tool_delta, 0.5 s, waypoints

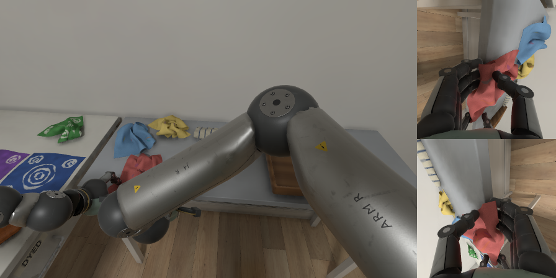R -111 539 360, 1 69 72, -12 72 -69, 21, tips 0 -22 145, 23 15 147, 0 17 147, -23 15 147. L -283 533 377, 13 69 71, 0 -72 70, 19, tips 0 20 145, 23 -16 147, 0 -17 147, -23 -17 147. Base. Camera 551, 0 65 76, 100 0 0

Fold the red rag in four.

R500507501500500500481t500511500i500489499m500491500r500488499 L499493500500500500481t500489500i500509500m500509500r500511500 B500500500
